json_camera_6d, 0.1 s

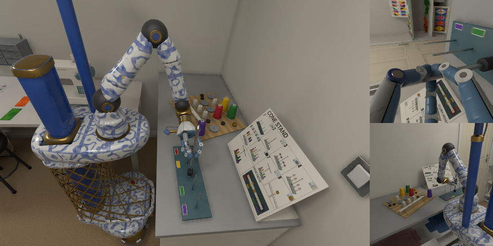R 27 134 748, 16 88 -45, 35 37 86, 4, tips 0 -6 145, 6 3 145, -16 9 146. Base. Camera 1603, 9 -75 -66
{"arm": {"position": [0.027, 0.134, 0.748], "rotation": [-0.924, 0.292, 0.248, 0.349, 0.373, 0.860], "gripper": 0.004, "thumb": [0.000, -0.006, 0.145], "index": [0.006, 0.003, 0.145], "middle": [-0.016, 0.009, 0.146]}, "base": [0.000, 0.000, 0.000]}

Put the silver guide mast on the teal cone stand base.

{"arm": {"position": [0.027, 0.137, 0.751], "rotation": [-0.924, 0.292, 0.248, 0.349, 0.372, 0.860], "gripper": 0.006, "thumb": [0.000, 0.008, 0.136], "index": [-0.015, -0.008, 0.129], "middle": [0.007, -0.004, 0.132]}, "base": [0.000, 0.000, 0.000]}
